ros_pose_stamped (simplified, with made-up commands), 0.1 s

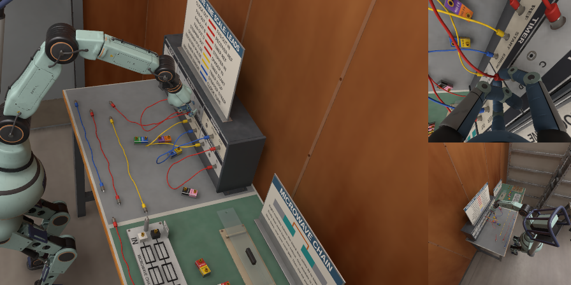R 595 -82 198, 47 1 -88, 88 0 47, 18, tips 0 29 102, 11 1 142, -11 1 142. Base. Camera -18 -1400 1418, 36 64 -68, 92 -36 16
pose: {position: {x: 0.5950, y: -0.0817, z: 0.1977}, orientation: {x: 0.683, y: 0.688, z: 0.175, w: 0.169}}
gripper: {position: 0.0177}
thumb: {thumb_x: 0.0000, thumb_y: 0.0287, thumb_z: 0.1016}
index: {index_x: 0.0109, index_y: 0.0012, index_z: 0.1423}
middle: {middle_x: -0.0108, middle_y: 0.0014, middle_z: 0.1424}
base: {forward: 0.0000, left: 0.0000, turn_left: 0.000}

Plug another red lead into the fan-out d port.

pose: {position: {x: 0.5972, y: -0.0818, z: 0.1987}, orientation: {x: 0.684, y: 0.688, z: 0.175, w: 0.169}}
gripper: {position: 0.0137}
thumb: {thumb_x: 0.0000, thumb_y: 0.0286, thumb_z: 0.1019}
index: {index_x: -0.0079, index_y: -0.0014, index_z: 0.1309}
middle: {middle_x: 0.0080, middle_y: -0.0009, middle_z: 0.1320}
base: {forward: 0.0003, left: 0.0000, turn_left: 0.000}
